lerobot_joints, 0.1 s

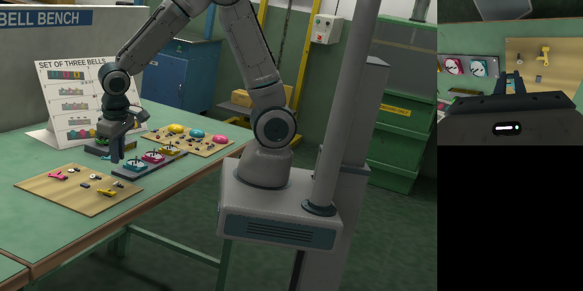R joints -5 24 7 120 -16 44 44, 458 41 79, -9 -17 -98, 33 92 -19, 16. Torso joints 482. Base. Camera 225 1330 595, -2 -95 -32, -99 -3 15
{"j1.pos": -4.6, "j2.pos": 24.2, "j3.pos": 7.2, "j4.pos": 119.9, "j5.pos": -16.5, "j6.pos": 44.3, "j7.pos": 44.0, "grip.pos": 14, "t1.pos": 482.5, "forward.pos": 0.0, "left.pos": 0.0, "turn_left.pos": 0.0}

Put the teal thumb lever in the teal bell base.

{"j1.pos": 3.7, "j2.pos": 18.2, "j3.pos": 7.0, "j4.pos": 129.6, "j5.pos": -13.0, "j6.pos": 36.2, "j7.pos": 35.8, "grip.pos": 8, "t1.pos": 482.5, "forward.pos": 0.0, "left.pos": 0.0, "turn_left.pos": 0.0}
